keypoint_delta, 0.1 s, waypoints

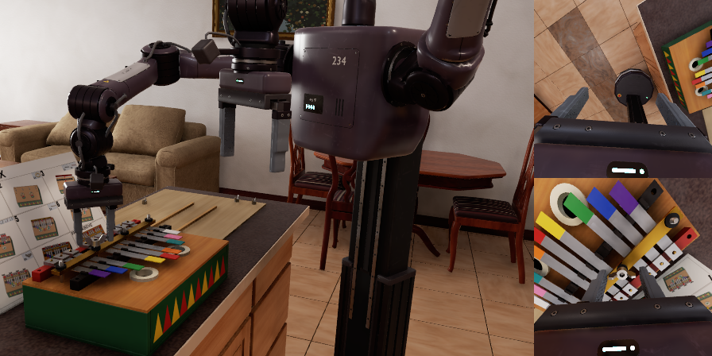R -349 389 989, 0 100 0, -87 0 -48, 52. L -17 138 702, 0 100 0, -63 0 78, 110. Base. Camera 548, 1 24 97, 100 -5 0

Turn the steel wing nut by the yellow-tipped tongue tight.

R491494513491500495508499505 L501500501499499499499499499 B500500500
